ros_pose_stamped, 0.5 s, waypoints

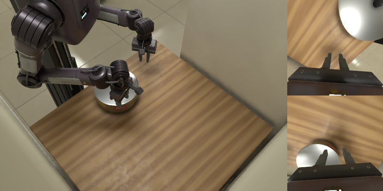R 300 -139 1002, -1 0 -100, -15 -99 1, 50. L 306 138 977, 0 0 -100, -99 -12 0, 24. Base. Camera 590 -715 2016, -18 52 -84, 95 32 0
right_pose: {position: {x: 0.2999, y: -0.1389, z: 1.0018}, orientation: {x: 0.997, y: -0.073, z: -0.003, w: 0.002}}
right_gripper: {position: 0.0496}
left_pose: {position: {x: 0.3062, y: 0.1384, z: 0.9774}, orientation: {x: 0.748, y: -0.664, z: 0.000, w: 0.001}}
left_gripper: {position: 0.0238}
base: {forward: 0.0000, left: 0.0000, turn_left: 0.000}

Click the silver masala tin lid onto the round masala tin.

finished: true
